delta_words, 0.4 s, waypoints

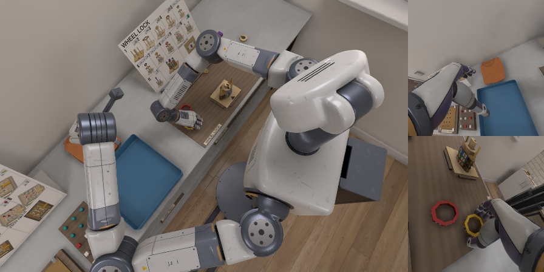R -105 1018 432, -1 100 0, 99 1 14, 68, tips 15 5 124, 21 88 126, 4 89 126, -13 89 122, -28 90 109. L -340 637 230, 0 100 0, 93 0 -37, 96, tips 15 12 123, 21 -106 124, 4 -106 125, -13 -107 122, -28 -104 102. Base. Camera 1880, -3 94 33, 100 3 0

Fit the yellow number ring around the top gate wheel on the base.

R right 0 close 16t500508500i500490500m500492500r500492500l500492501 L right 0 B500500500
